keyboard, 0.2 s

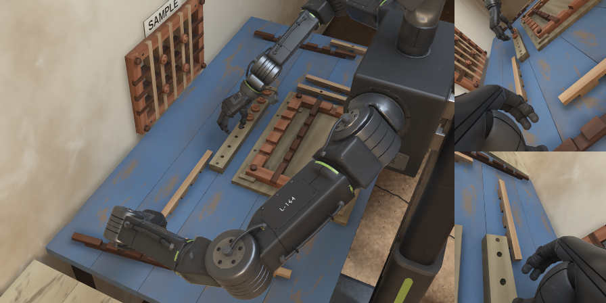R 33 1014 1115, 0 100 0, -94 0 -35, 30, tips 12 18 104, 20 60 105, 5 61 105, -8 34 55, -18 32 50. L -157 1016 715, 0 100 0, -29 1 -96, 28, tips 12 -19 104, 20 -60 105, 5 -60 105, -8 -34 55, -18 -33 50. Base. Camera 1102, 1 71 71, 100 -1 0

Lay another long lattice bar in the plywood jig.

L> a15 f17
